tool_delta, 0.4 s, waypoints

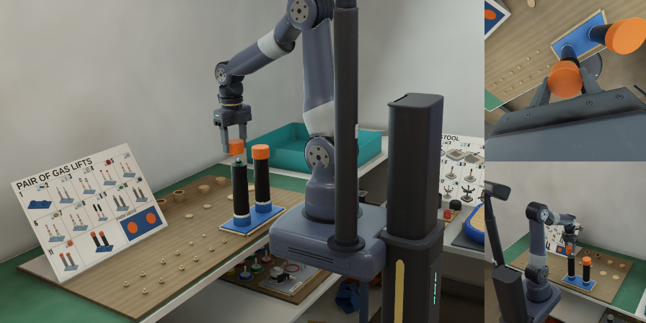R -51 486 1630, 0 100 0, 77 0 64, 55. Base. Camera 1589, -2 31 95, 100 6 0

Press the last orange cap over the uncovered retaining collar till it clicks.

R498510502500500501491 B500500500
